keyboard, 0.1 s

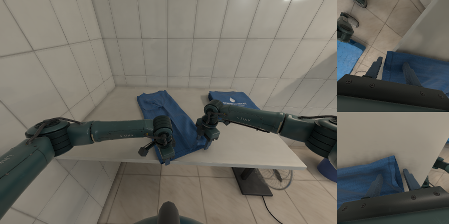R 171 480 400, -5 100 2, 38 4 -92, 55. L -17 478 321, 2 99 14, -37 -13 92, 55. Base. Head 0 36. Camera 1301, 0 59 81, 100 0 0

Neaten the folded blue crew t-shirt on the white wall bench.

R> f1
